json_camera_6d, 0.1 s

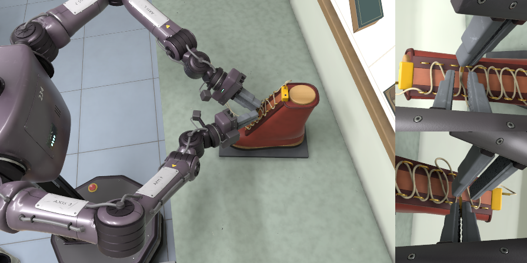R 164 -46 1050, 87 -40 29, -5 -65 -76, 2. L 170 -78 1062, 83 55 13, -42 44 79, 16. Base. Camera 1103, -8 -51 -86
{"right": {"position": [0.164, -0.046, 1.050], "rotation": [-0.495, -0.643, 0.585, -0.051, -0.650, -0.758], "gripper": 0.002}, "left": {"position": [0.170, -0.078, 1.062], "rotation": [-0.378, 0.711, -0.593, -0.418, 0.440, 0.795], "gripper": 0.016}, "base": [0.000, 0.000, 0.000]}

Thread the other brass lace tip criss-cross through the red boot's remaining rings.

{"right": {"position": [0.164, -0.045, 1.050], "rotation": [-0.495, -0.644, 0.584, -0.050, -0.650, -0.759], "gripper": 0.000}, "left": {"position": [0.176, -0.071, 1.062], "rotation": [-0.378, 0.712, -0.592, -0.418, 0.439, 0.795], "gripper": 0.012}, "base": [0.000, 0.000, 0.000]}
